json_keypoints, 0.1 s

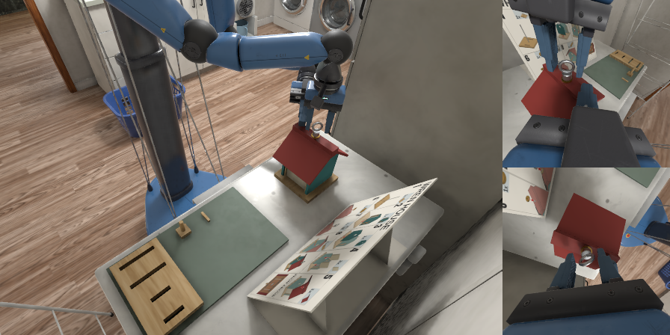R 583 133 1075, 0 1 -100, -86 -51 -1, 42. L 525 143 1053, 53 -77 -35, -83 -56 -1, 0. Base. Camera 903 -462 1605, -47 49 -74, 71 71 2
{"right": {"points": [582.7, 132.4, 1194.6, 609.7, 148.7, 1074.8, 556.6, 117.4, 1074.4]}, "left": {"points": [461.4, 235.7, 1095.9, 516.4, 137.4, 1053.3, 533.0, 148.6, 1053.5]}, "base": [0.0, 0.0, 0.000]}

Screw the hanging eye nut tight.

{"right": {"points": [583.9, 133.6, 1193.3, 599.9, 159.9, 1073.3, 568.7, 106.8, 1073.3]}, "left": {"points": [462.3, 234.7, 1089.4, 516.2, 136.9, 1044.4, 532.8, 148.1, 1044.4]}, "base": [0.1, 0.1, 0.000]}
